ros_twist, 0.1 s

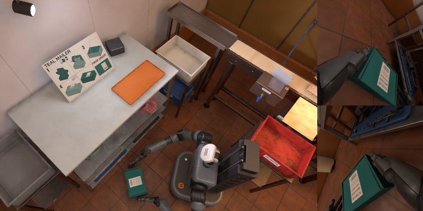R 561 53 112, -24 95 -19, 81 9 -58, 28, tips 58 103 74, 33 143 96, 6 153 101, -22 144 97. L 448 227 117, 68 -71 -19, -50 -64 59, 27, tips 58 -103 74, 33 -140 100, 6 -153 102, -22 -145 97. Base. Camera 428 496 2156, 5 -50 -87, -97 -24 9

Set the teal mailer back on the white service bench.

right_twist: {linear: {x: -0.021, y: 0.007, z: -0.001}, angular: {x: 0.00, y: 0.00, z: 0.00}}
right_gripper: {position: 0.028}
right_thumb: {thumb_x: 0.000, thumb_y: 0.000, thumb_z: 0.000}
right_index: {index_x: 0.000, index_y: 0.000, index_z: 0.000}
right_middle: {middle_x: 0.000, middle_y: 0.000, middle_z: 0.000}
right_ring: {ring_x: 0.000, ring_y: 0.000, ring_z: 0.000}
left_twist: {linear: {x: 0.001, y: -0.013, z: -0.001}, angular: {x: 0.00, y: 0.00, z: 0.00}}
left_gripper: {position: 0.026}
left_thumb: {thumb_x: 0.000, thumb_y: 0.000, thumb_z: 0.000}
left_index: {index_x: 0.000, index_y: 0.000, index_z: 0.000}
left_middle: {middle_x: 0.000, middle_y: 0.000, middle_z: 0.000}
left_ring: {ring_x: 0.000, ring_y: 0.000, ring_z: 0.000}
cmd_vel: {linear: {x: 0.000, y: 0.000}, angular: {z: 0.00}}
